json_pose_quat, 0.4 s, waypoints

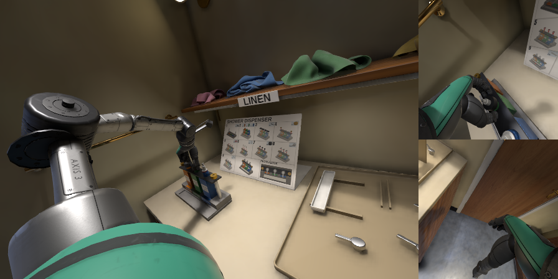R 448 -217 93, 0 0 -100, 100 1 0, 96, tips 15 -12 123, 21 106 124, 4 106 125, -13 107 122, -28 104 102. L 308 735 157, 1 -1 -100, 6 -100 1, 40, tips 15 -19 125, 24 -74 126, 6 -74 125, -10 -40 65, -22 -40 58. Base. Head 67 9. Camera 176 85 439, 32 91 -27, 88 -39 -27
{"right": {"position": [0.448, -0.217, 0.093], "rotation": [0.000, 0.704, 0.710, 0.000], "gripper": 0.096, "thumb": [0.015, -0.012, 0.123], "index": [0.021, 0.106, 0.124], "middle": [0.004, 0.106, 0.125], "ring": [-0.013, 0.107, 0.122], "little": [-0.028, 0.104, 0.102]}, "left": {"position": [0.308, 0.735, 0.157], "rotation": [0.006, 0.999, 0.031, 0.007], "gripper": 0.040, "thumb": [0.015, -0.019, 0.125], "index": [0.024, -0.074, 0.126], "middle": [0.006, -0.074, 0.125], "ring": [-0.010, -0.040, 0.065], "little": [-0.022, -0.040, 0.058]}, "base": [0.000, 0.000, 0.000], "head": [1.169, 0.166]}

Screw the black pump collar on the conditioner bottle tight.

{"right": {"position": [0.448, -0.217, 0.094]}, "left": {"position": [0.306, 0.736, 0.156], "rotation": [0.006, 0.885, 0.466, 0.003], "thumb": [0.015, -0.018, 0.125], "ring": [-0.010, -0.040, 0.066], "little": [-0.022, -0.040, 0.060]}, "head": [1.168, 0.166]}
